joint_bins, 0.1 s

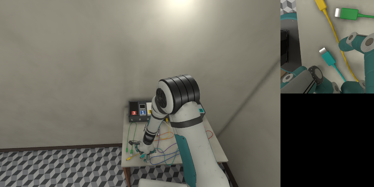R joints -27 43 125 -141 -20 -145, 371 219 35, -15 16 -97, 67 -70 -22, 39, tips 0 28 100, 39 -13 145, 16 22 108, -16 22 108, -39 -13 145. Torso joints 790. Base. Camera 24 198 922, 72 8 -69, 11 -99 0

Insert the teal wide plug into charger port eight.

128 128 128 128 128 128 62 128 128 128 126 128 128 128 128 128 128 128 128 130 129 127 128 128 128 128
